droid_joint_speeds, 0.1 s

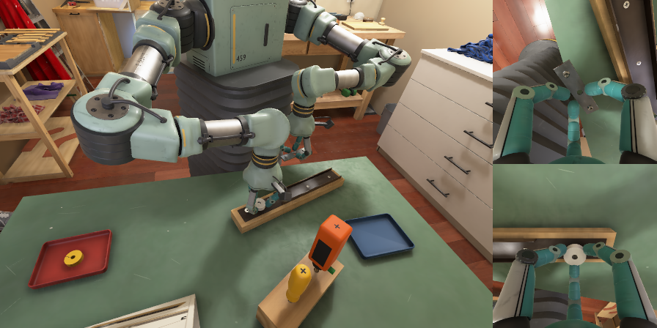R joints 77 46 -97 122 -136 97 -2, 396 -201 58, 0 0 -100, -63 -77 0, 30, tips 0 -23 146, 20 12 146, -21 11 146. L joints 76 16 -98 127 -142 107 68, 315 21 72, 0 0 -100, 99 -17 0, 22, tips 0 25 134, 12 -10 132, -13 -10 131. Torso joints 351. Base. Camera 680 -503 558, -56 49 -66, 63 78 4

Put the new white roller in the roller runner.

[-0.06, -0.01, -0.02, -0.04, -0.04, -0.05, 0.01, 0.89, 0.000, 0.000, 0.000, 0.000, 0.000, 0.000, 0.000, 0.000, 0.000, 0.00, 0.00, 0.00, 0.00, 0.00, 0.00, 0.00, 0.95, 0.000, 0.000, 0.000, 0.000, 0.000, 0.000, 0.000, 0.000, 0.000, 0.000, 0.000, 0.000, 0.00]
